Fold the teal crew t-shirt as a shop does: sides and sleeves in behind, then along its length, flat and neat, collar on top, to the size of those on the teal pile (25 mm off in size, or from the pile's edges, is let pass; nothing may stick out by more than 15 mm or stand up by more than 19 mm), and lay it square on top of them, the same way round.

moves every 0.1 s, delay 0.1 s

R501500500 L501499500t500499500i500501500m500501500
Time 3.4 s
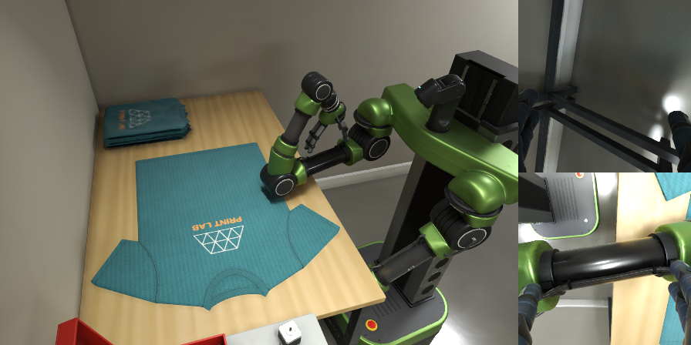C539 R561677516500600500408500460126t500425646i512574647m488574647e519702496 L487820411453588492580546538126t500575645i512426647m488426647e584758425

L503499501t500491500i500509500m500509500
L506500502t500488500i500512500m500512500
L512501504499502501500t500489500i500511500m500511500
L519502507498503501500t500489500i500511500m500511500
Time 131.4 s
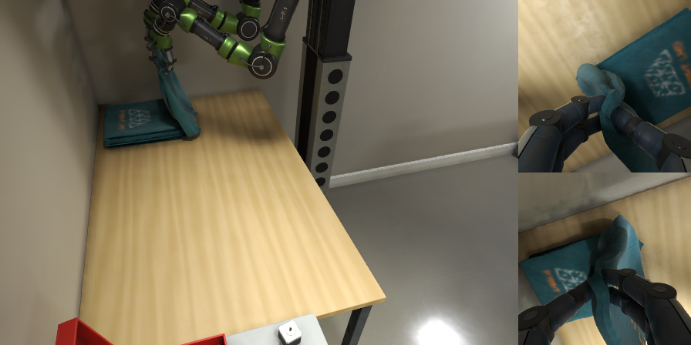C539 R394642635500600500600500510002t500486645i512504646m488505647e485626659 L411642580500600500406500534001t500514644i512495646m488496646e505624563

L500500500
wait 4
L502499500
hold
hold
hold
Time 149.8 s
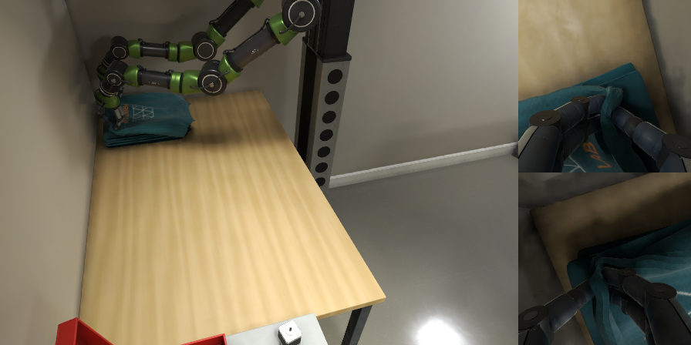C539 R338694618500600500599500512002t500486645i512504646m488505647e439643645 L356694564500600500402500518001t500514643i512495646m488496646e460638560

R496503498 L496502498
R495502498500499501500 L495502498500499501500
R495502498500499501500 L495502498
R495502498 L496502498
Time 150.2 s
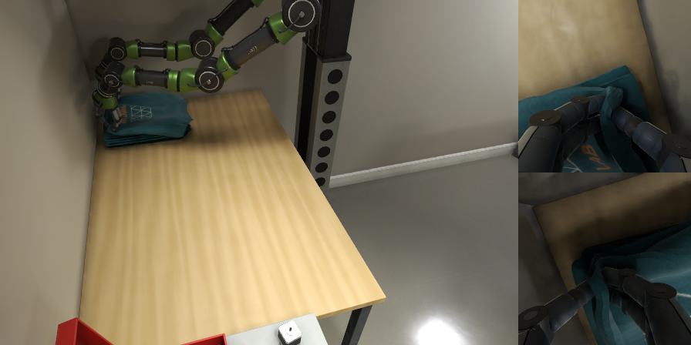C539 R337695618500600500599500513002t500486645i512504646m488505647e437641645 L354695563500600500401500517001t500514643i512495646m488496646e458636560

R496502498500499500500 L496502497500499500500
R496502498500499500500 L497502498
R497501499500499501500 L497501498500499500500
R498501499 L498501499
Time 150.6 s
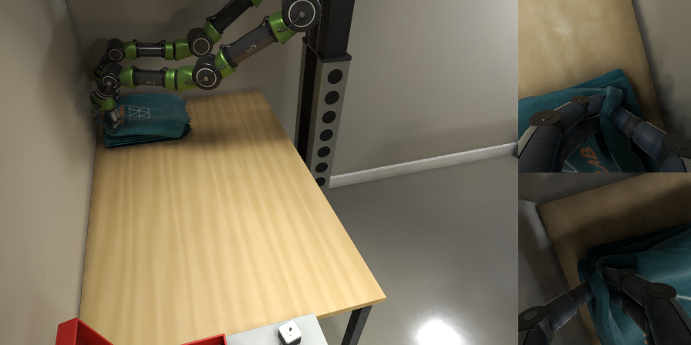C539 R334696617500600500599500514002t500486645i512504646m488505647e435638645 L352696562500600500401500516001t500514643i512495646m488496646e456633559

L499499499500499501500
hold
hold
hold
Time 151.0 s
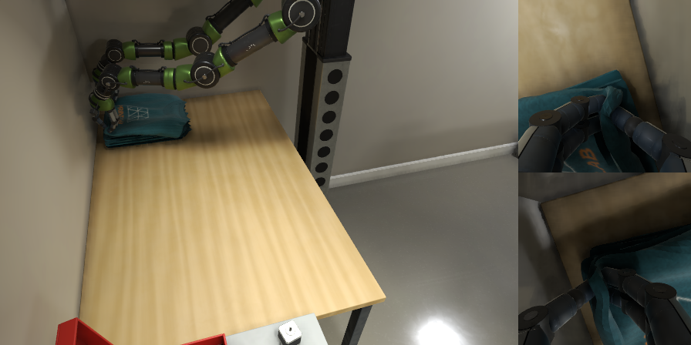C539 R334697617499600500599501514002t500486645i512504646m488505647e435638645 L351696562500600500401500515001t500514643i512495646m488496646e455632559

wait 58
Rt500525486i500483490m500482489 Lt500478489i500516491m500516491
Rt500499498i500511500m500509499 Lt500503500i500490500m500489500
Rt500473501i500535501m500531501 Lt500528503i500467502m500464502
Rt500465501i500541501m500537501 Lt500536502i500461500m500465501
Rt500466501i500536500m500535500 Lt500533500i500465499m500466499
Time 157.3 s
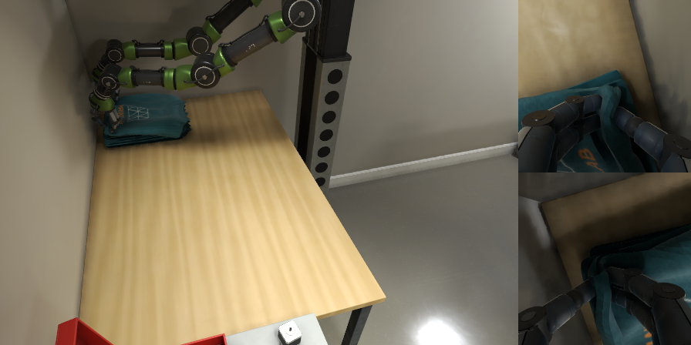C539 R334697617499600500599501514016t500481644i512514647m488514647e435638645 L351696562500600500401500515017t500519644i512485647m488485647e455632559

Rt500484500i500519499m500520499 Lt500515499i500482498m500475497
Rt500496500i500507499m500509499 Li500493499m500481497
Lt500499500m500487498
hold
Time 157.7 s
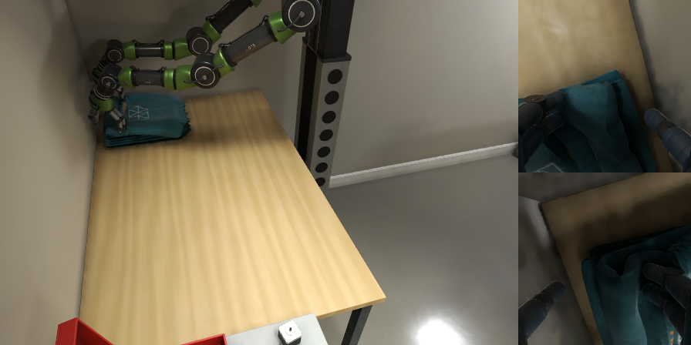C539 R334697617499600500599501515080t500450646i512547647m488547647e435638645 L351696562500600500401500515081t500550645i512453646m488450646e455632559

Lm500497500
Lm500500501
Lm500503501
Lm500504501
Lm500505501
Lm500506501
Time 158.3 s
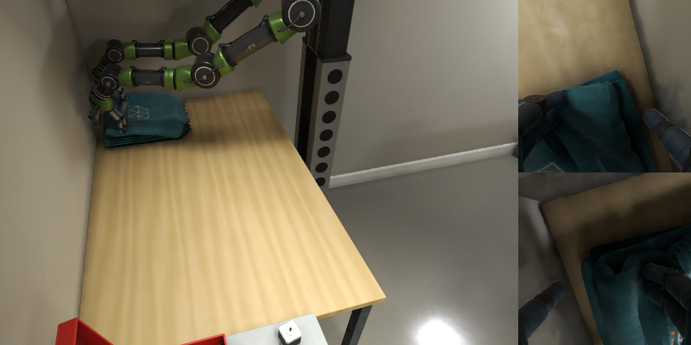C539 R334697617499600500599501515079t500451646i512547647m488547647e435638645 L351696562500600500401500515082t500549645i512453646m488446646e455632559

R501498500500499499500
Lm500505500
L502499500501500500500m500504500
hold
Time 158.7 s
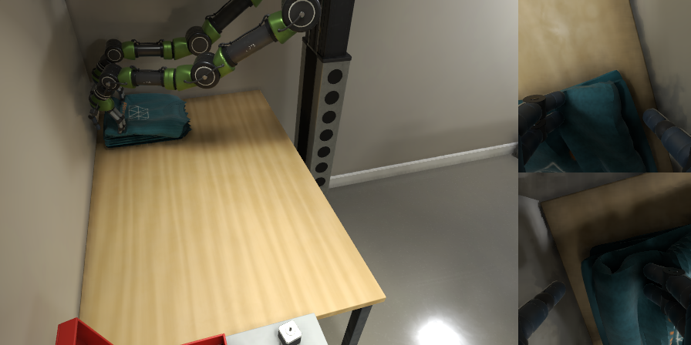C539 R334697617500600500599500515079t500451646i512547647m488547647e434638645 L351696562500600500401500515079t500549645i512453646m488452646e455632559

L502498500
R502498500 L502498500500500500500
hold
R502498500 L502498500
hold
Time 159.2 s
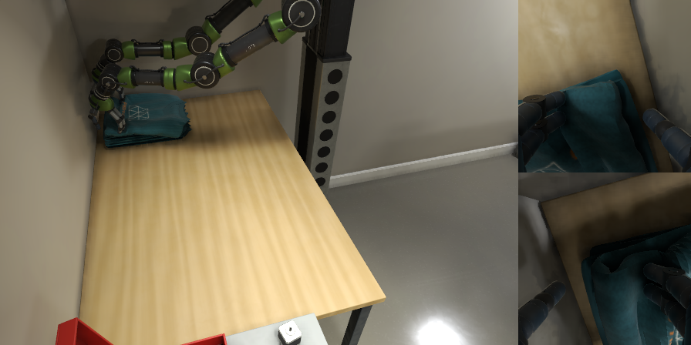C539 R334696617500600500599500515079t500451646i512547647m488547647e434638645 L351696562500600500401500515078t500549645i512453646m488453646e455632559

R501498500
R501497500 Lm500501501
L502498500
R502497500
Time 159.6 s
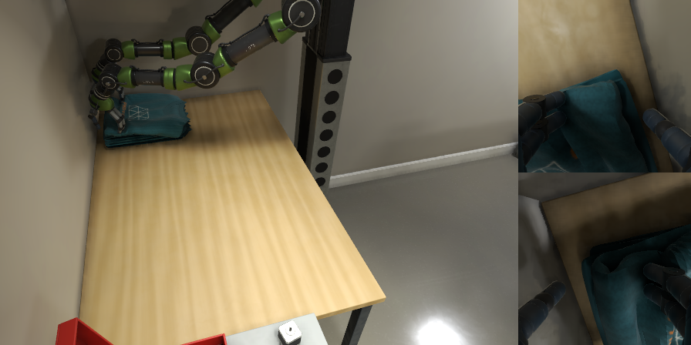C539 R333696617500600500599500515079t500451646i512547647m488547647e434637645 L351696562500600500401500515078t500549645i512453646m488453647e455632559

Lm500501500
R502498500 L502498500
R502497500501500500500 L502496499
R501495500501500499500 L502495499500500499500
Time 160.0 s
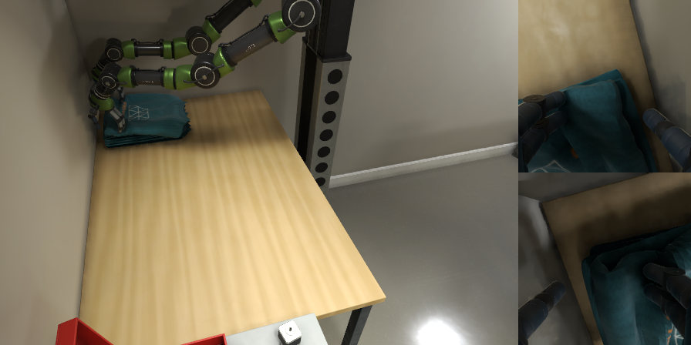C539 R334695617500600500599500515079t500451646i512547647m488548647e434638644 L351696562500600500401500515078t500548645i512453646m488454647e455632559

R501492500501501499500 L502492499m500500499
R501489500 L502489500501501498500m500499499
R502486500500501498500 L502486500
R503484500 L502483500501501498500
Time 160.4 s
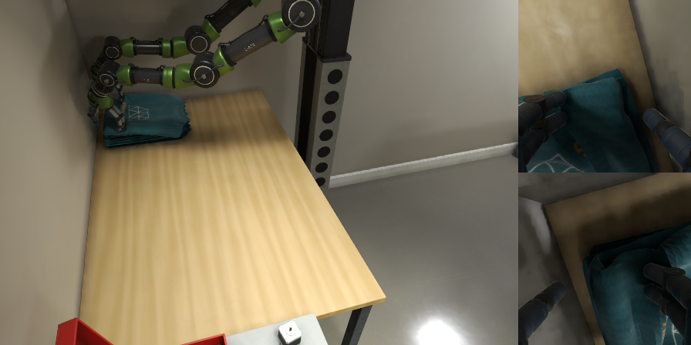C539 R333693617501600501599499515079t500451646i512547647m488548647e434637644 L351693562502600501401502515078t500548645i512453646m488454646e455631559

R502482500501500498500 L502482500m500499500
R502481500 L502481500
R502480500501501498500 L503481500500500498500
R502480500 L503480500501501498500
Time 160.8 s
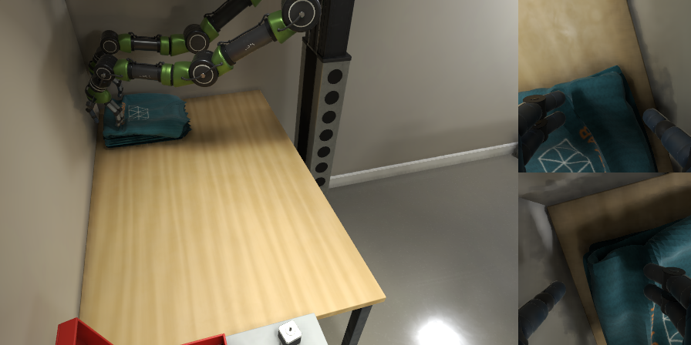C539 R334687617504600501599496514079t500451646i512547647m488548647e433635644 L351687562503600501401503516078t500548645i512453646m488453646e454630559

R503480501 L504480501
R505481501500501500500 L505481501500502500500
R508481502500501501500 L508481502
R511480503500502501500 L510480502499502501500
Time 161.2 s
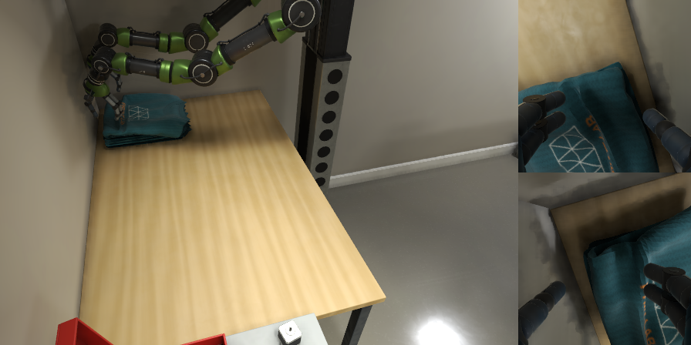C539 R335680617504600501599496513079t500451646i512547647m488548647e433635644 L352680563504600502402504518078t500548645i512453646m488453646e454630559

R513479504 L513478503500502502500
R515478504499501501500 L515478504
R517478505499501501500 L517478505500502501500
R518477505500502502500 L518478505499502501500
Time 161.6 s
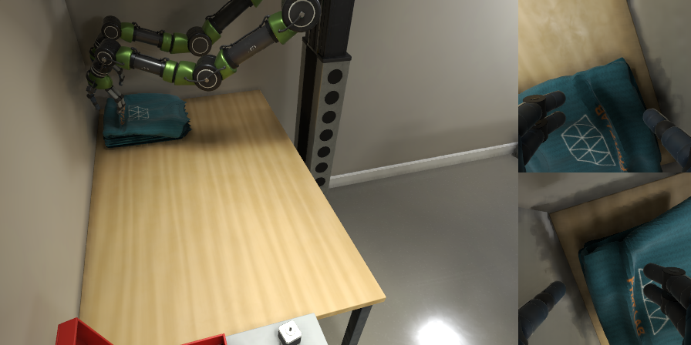C539 R339672618503600501599497511079t500451646i512547647m488548647e436639645 L357672564502600501402502520078t500548645i512453646m488453646e458635559

R519478506 L519478505499502501500
R519478505500501501500 L519479505500502501500
R519480506500501501500 L519479505500502501500
R518480505499501501500 L519481505500502501500
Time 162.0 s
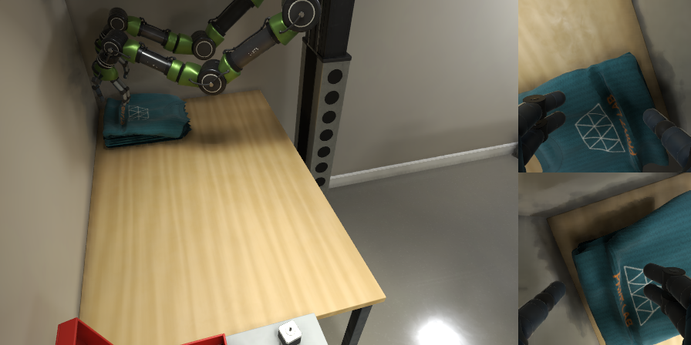C539 R345666620501600500600499510079t500451646i512547647m488548647e438642645 L362666565501600501402501522078t500548645i512453646m488453646e460639560

R518482505500502500500 L519481506
R518482505 L518483506500502500500
R518483505500501500500 L518483505500502500500
R519484506500501500500 L518484505500503500500
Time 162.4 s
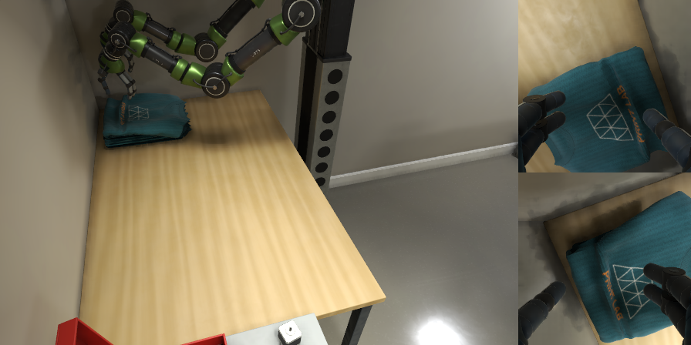C539 R352659622500600500600500508079t500451646i512547647m488548647e441645646 L369659568499600501403499524078t500548645i512453646m488453646e464643561

R519485506 L519485505
R520485506500501500500 L520485505500502499500
R520485506500501500500 L520485505500502499500
R521486506 L520485506500503499500
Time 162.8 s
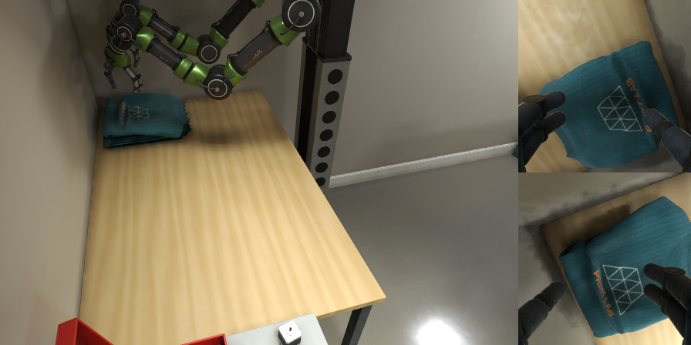C539 R357654624500600500600500507079t500451646i512547647m488548647e443647646 L375654569500600501404499527078t500548645i512453646m488453646e465644562

R521486506500501499500 L521486506
R521487506500501499500 L522487506500502500500
R516490504 L517490505500502500500
R510494502
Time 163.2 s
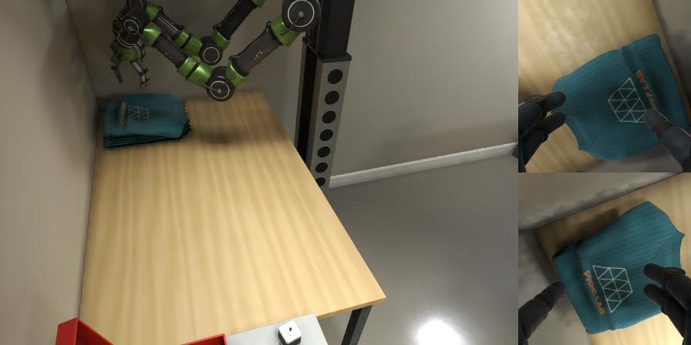C539 R365649627500600500600500505079t500451646i512547647m488548647e445650647 L382649572500600500404500530078t500548645i512453646m488453646e468647563

L504498501
hold
hold
hold
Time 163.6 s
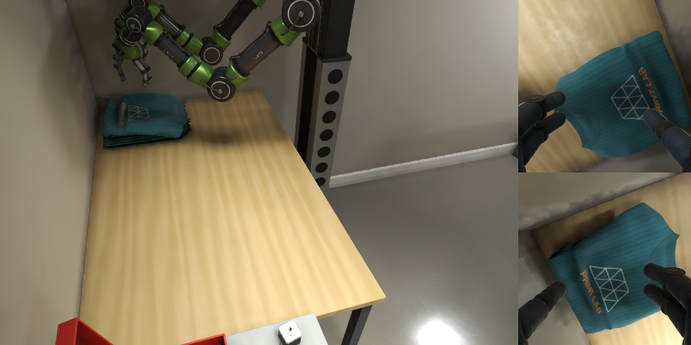C539 R366649627500600500600500505079t500451646i512547647m488548647e445650647 L383649572500600500405500530078t500548645i512453646m488453646e468647563

hold
L502500500500501500500t500493500i500507500m500507500
L503501501500502500500t500487500i500513500m500513500
L505504503500504500500t500487500i500513500
R501500500 L507506504500506500500t500489500i500511500m500511500
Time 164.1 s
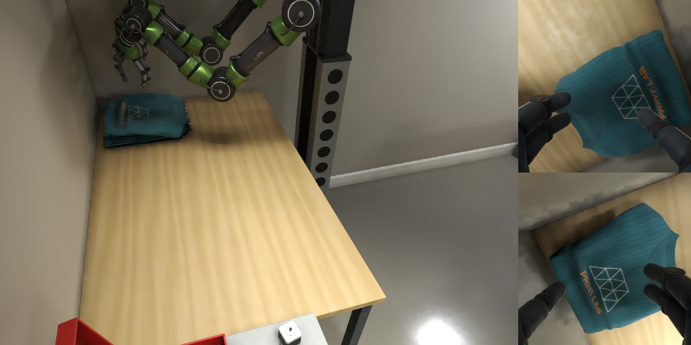C539 R366649627500600500600500505079t500451646i512547647m488548647e445650647 L384650572500600500405500532058t500538645i512463646m488463646e468647563

L510510506500509500500t500491499
L513512508500511500500t500498500i500502500m500502500
L515515510500513500500t500493499i500506499m500506499
L517518510500515500500t500483495i500514497m500514497
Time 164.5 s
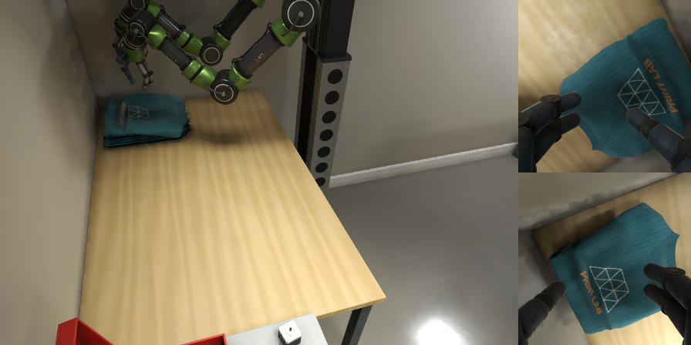C539 R366649627500600500600500505079t500451646i512547647m488548647e445650647 L387653575500600500409500542046t500531645i512468646m488468646e471649563

L518519511500515500500t500497500i500503500m500503500
L519520511500515500500t500506502i500497501m500497501
L520521511500515500500i500493502
L520522511500516500500
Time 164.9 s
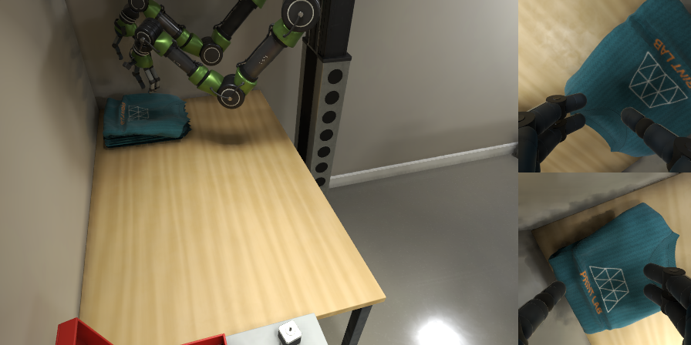C539 R366649627500600500600500505079t500451646i512547647m488548647e445650647 L393661579500600500420500560040t500529645i512471646m488471646e478655563

L521523512501516500500
L521523512501516500500
L522524512500515500500
L522525512500515500500
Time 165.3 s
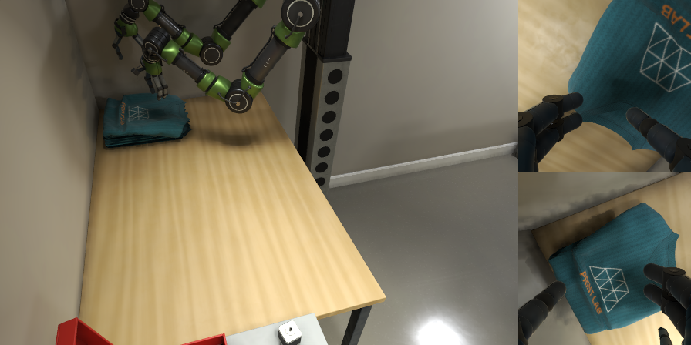C539 R366649627500600500600500505079t500451646i512547647m488548647e445650647 L399668583500600500431500573044t500531646i512470647m488470646e483659563

L523525512500515500500
L523525512500516500500
L524526512500516500500
L525528513500515500500
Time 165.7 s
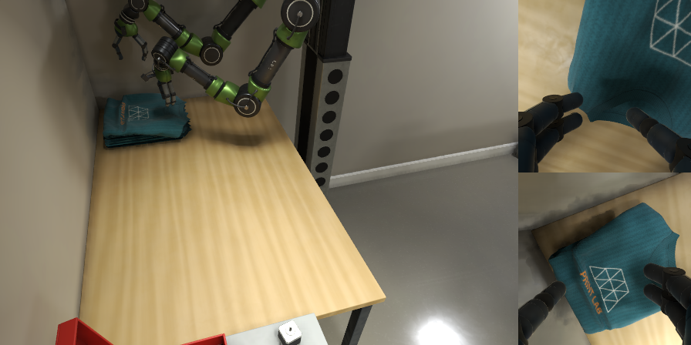C539 R366649627500600500600500505079t500451646i512547647m488548647e445650647 L408679588500600500449500586044t500531646i512470647m488470646e493664564

L525528512501514500500
L523526511501513500500
L520522510500512500500
R501499500 L517518508500509500500
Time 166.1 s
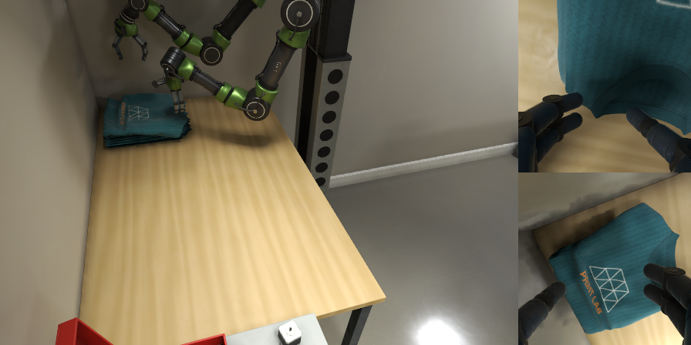C539 R366649627500600500600500505079t500451646i512547647m488548647e445650647 L415687591500600500462500592044t500531646i512470647m488470646e500667564

L512513506500506500500
L508508504500504500500
L505504502
hold
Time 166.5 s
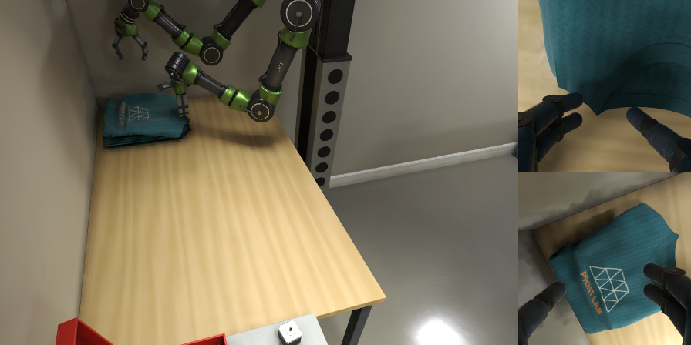C539 R365649627500600500600500505079t500451646i512547647m488548647e445649647 L419692594500600500469500595044t500531646i512470647m488470646e504669564

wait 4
L500500500
hold
hold
hold
L501501500
L501504500
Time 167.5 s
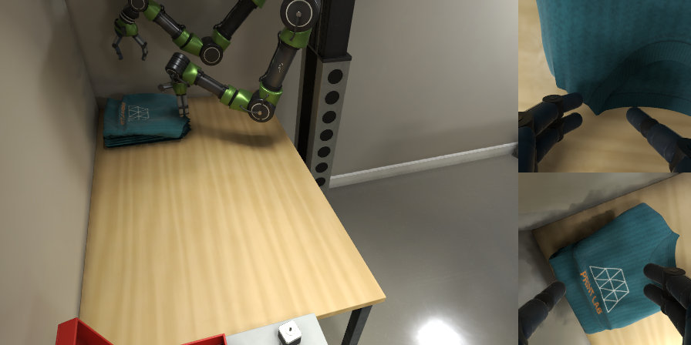C539 R365649627500600500600500505079t500451646i512547647m488548647e445649647 L419692594500600500470500595044t500531646i512470647m488470646e504669564

L502509500
L502513500
L502515500
L502515500501501500500
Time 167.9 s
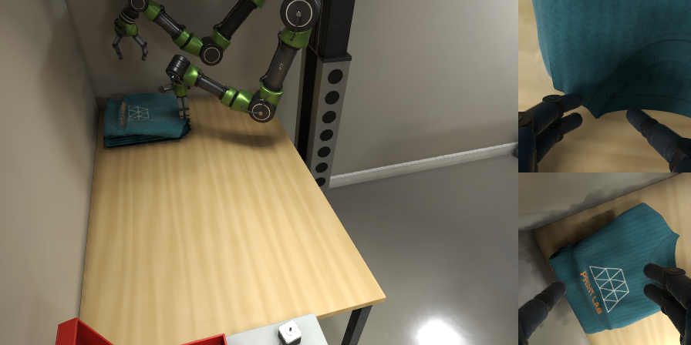C539 R365649627500600500600500505079t500451646i512547647m488548647e445649647 L419695594500600500470500595044t500531646i512470647m488470646e505669564

L502513500
L502509500
L502505500
hold
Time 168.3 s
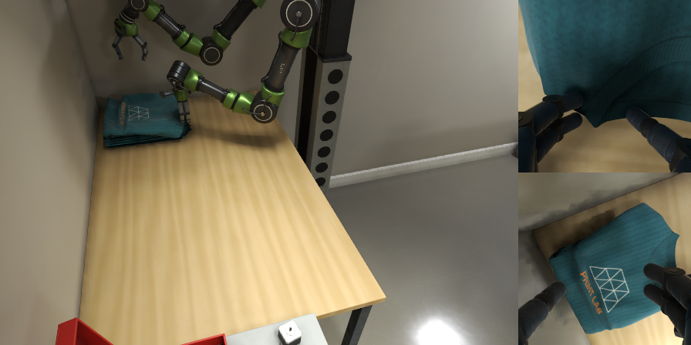C539 R366649627500600500600500505079t500451646i512547647m488548647e445649647 L420700594500600501470499596044t500531646i512470646m488470646e507669563

hold
hold
L501501500
Li500499501
hold
hold
hold
Li500499501
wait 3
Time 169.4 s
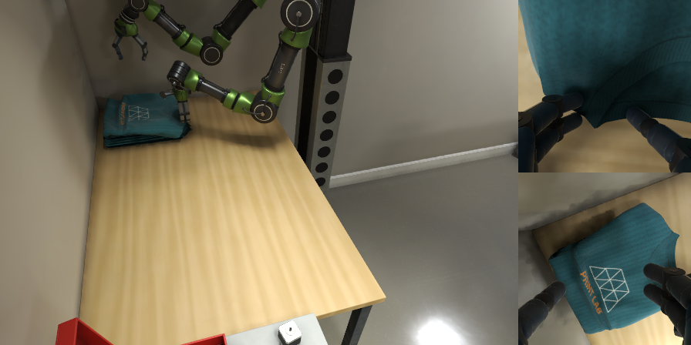C539 R366649627500600500600500505079t500451646i512547647m488548647e445649647 L420700594500600500470500596044t500531646i512470646m488470646e507669563

hold
Li500499501
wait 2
Lt500495500i500505501m500504501
Li500505500m500504500
L502501500t500495500i500505500m500505500
Lt500495500i500506500m500506500
Lt500495500
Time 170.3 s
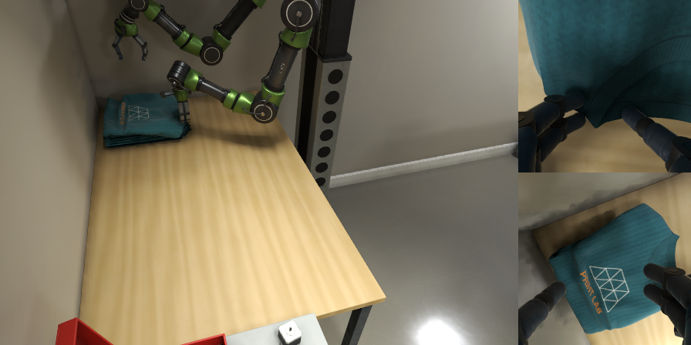C539 R366649627500600500600500505079t500451646i512547647m488548647e445649647 L420700594500600500470500595035t500526646i512472647m488475647e507669563

Lt500494500m500505500
Lt500494500i500501500m500505500
Lt500494500m500505500
L501501501t500494500m500505500
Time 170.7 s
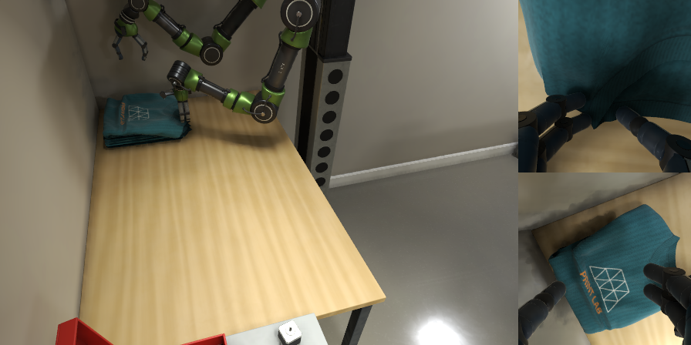C539 R366649627500600500600500505079t500451646i512547647m488548647e445649647 L420700594500600500470500595025t500519646i512472647m488481647e507669563

Lt500494500m500505500
Lt500494500m500506500
Lt500494500i500501500m500506500
Lt500494500m500506500
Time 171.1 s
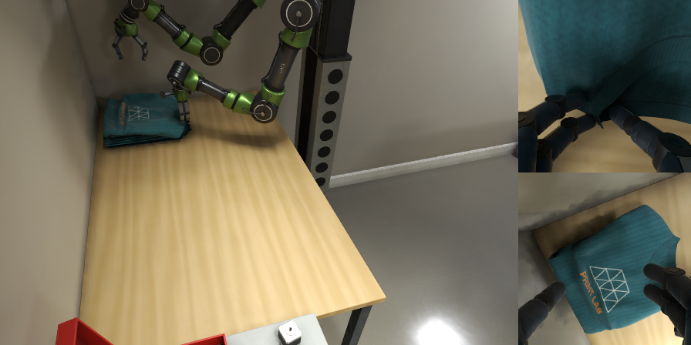C539 R366649627500600500600500505079t500451646i512547647m488548647e445649647 L420700594500600500470500596016t500512646i512472647m488486647e507669563

Lt500494500m500506500
Lt500494499m500507499
Lt500493499m500507499
L501501500t500494499m500507499
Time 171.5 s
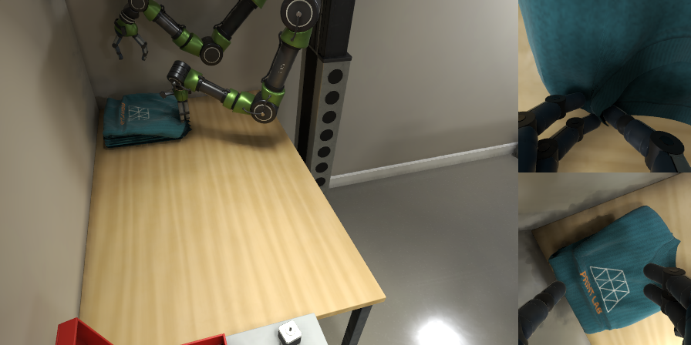C539 R366649627500600500600500505079t500451646i512547647m488548647e445649647 L420700594500600500470500596007t500506646i512473647m488491647e507669563

Lm500507499
Lt500493497i500506499m500508497
Lt500481488i500516495m500518491
Lt500471479i500525491m500527485
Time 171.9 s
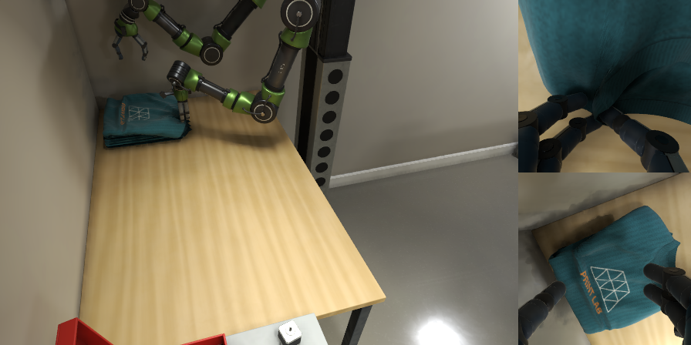C539 R366649627500600500600500505079t500451646i512547647m488548647e445649647 L420700594500600501470500596001t500503645i512476646m488492648e507669563

Lt500471478i500523491m500528484
Lt500475482i500516494
L501501500
hold
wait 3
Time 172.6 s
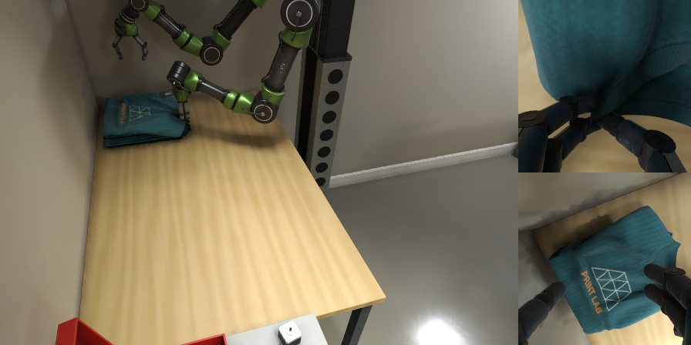C539 R366649627500600500600500505079t500451646i512547647m488548647e445649647 L420700594500600501470499596000t500497642i512487643m488493647e507669563

hold
hold
hold
L501502500
L501501500
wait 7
L500498500
L499496500500499500500
L497490499
L496484498499498500500
L494479497
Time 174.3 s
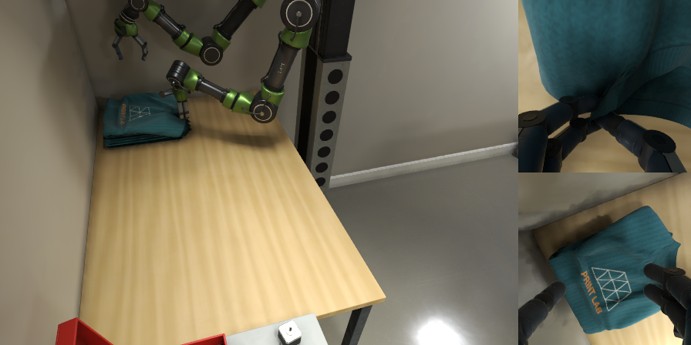C539 R365649627500600500600500505079t500451646i512547647m488548647e445649647 L419699594500600501470499595000t500497642i512487643m488493647e506669563

L494477497499498500500
L493477497
L494479497500498500500
L495483497
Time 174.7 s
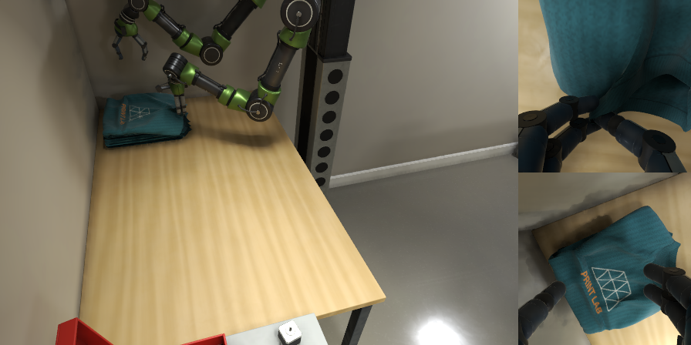C539 R365649627500600500600500505079t500451646i512547647m488548647e445649647 L416691593500600500467500595000t500497642i512487643m488493647e501667564

L498488498
hold
hold
hold
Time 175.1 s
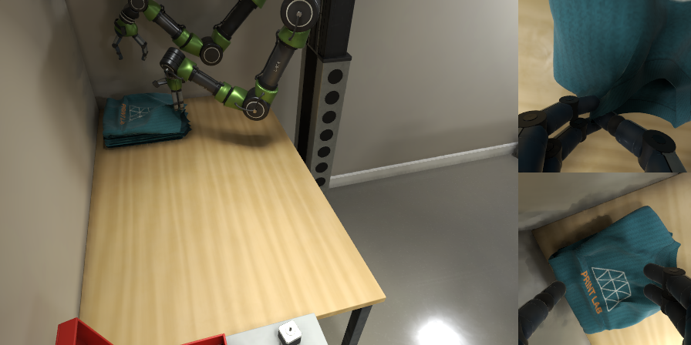C539 R365649627500600500600500505079t500451646i512547647m488548647e445649647 L415687592500600500466500594000t500497642i512487643m488493647e499667564

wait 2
R502499500t500504500i500495500m500495500 L500497500
R503499501 L500495499500499500500
R505499501t500505500i500495500m500495500 L499491498500498500500
R507499502t500505500i500495500m500495500 L498487497500497500500
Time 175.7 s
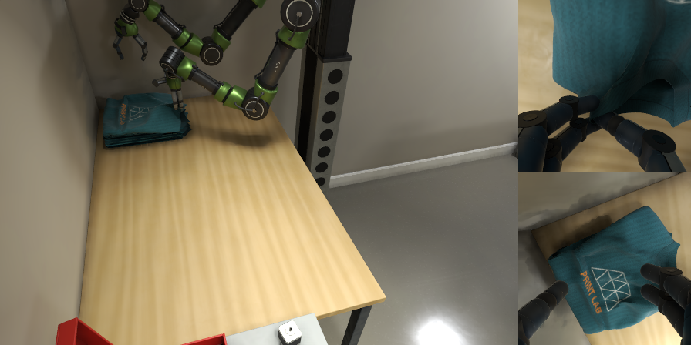C539 R366649627500600500600500505071t500455646i512543647m488543647e446650647 L415686592500600500466500594000t500497642i512487643m488493647e498666564

R510500502t500505500i500496500m500496500 L496481496500496500500
R512500503 L494476495500495500500
R513501503t500512498i500491499m500491499 L492472494500495501500
R514502503t500504500i500496500m500496500 L490471493500494501500
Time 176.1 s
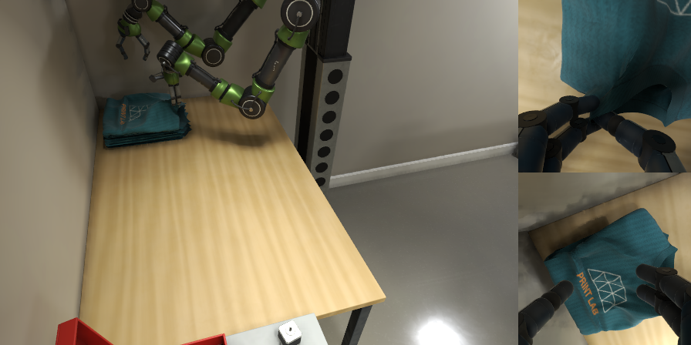C539 R369649628500600500600500505060t500461645i512538647m488538647e448652648 L412678590500600500461500592000t500497642i512487643m488493647e494665564

R515504502t500498500i500501500m500501500 L489470492500494500500
R516504501 L487470491500494500500
R516504501m500503500 L486471490500494500500
R515504500 L485472489500494500500
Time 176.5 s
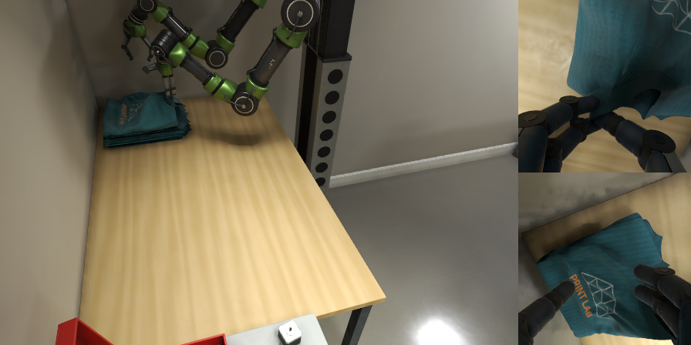C539 R375651629500600500600500505061t500460645i512538647m488539647e451655649 L408668587500600500454500589000t500497642i512487643m488494647e487661564

R515505500 L485472489500493500500
R516506499501500500500 L484472488499493500500
R516506499 L483473488499493500500
R516507498 L483474488500494500500
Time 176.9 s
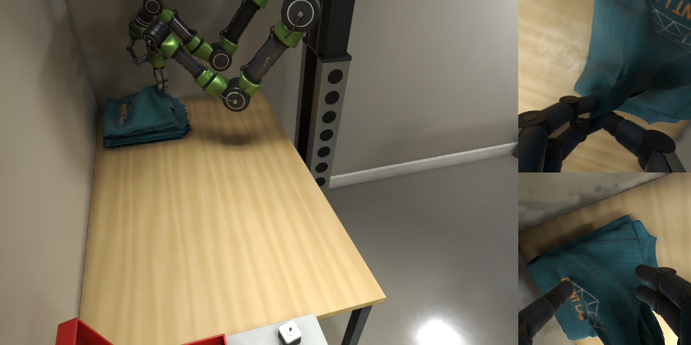C539 R380653629500600500600500505062t500460645i512539647m488539647e456658649 L402658583500600499447501585000t500497642i512487643m488494647e479656563

R515507498 L482475488500494501500
R516508497500499500500 L481475487500493501500
R516508495500498500500 L480475486500492501500
R517510493500497500500 L479476486500492500500i500515494
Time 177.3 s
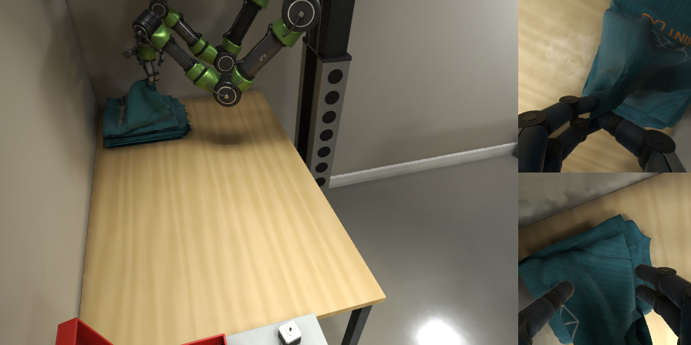C539 R385656628500600501600500506062t500460645i512539647m488539647e460660650 L394650579500600500440500580000t500496642i512487643m488494647e471650562

R518512490500497500500 L477477485500492500500
R519514488500497500500 L475477484500492501500t500476482
R519516485500497500500 L474477482500492501500
R520517483500497500500 L473478482500492501500
